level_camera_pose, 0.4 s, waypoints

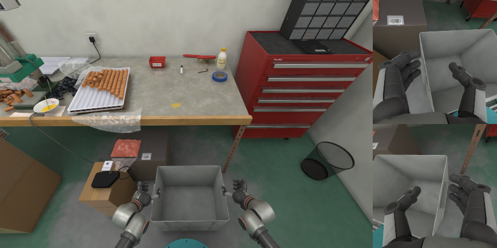R 244 862 300, -30 67 68, 95 16 26, 59, tips 0 -39 145, 23 38 147, 0 38 147, -23 38 147. L -189 857 289, 27 66 70, 96 -12 -26, 60, tips 0 39 145, 23 -38 146, 0 -38 146, -23 -38 146. Base. Head 0 48. Camera 1359, 0 74 67, 100 0 0
R561716325470567568595516526059t500500500i500500500m500500500r500500500 L453714322527566570596488474060t500500500i500500500m500500500r500500500 B500500500 E500500

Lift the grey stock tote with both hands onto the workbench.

R562719324475568569597517518060 L453719323524569569597483484060 E501500
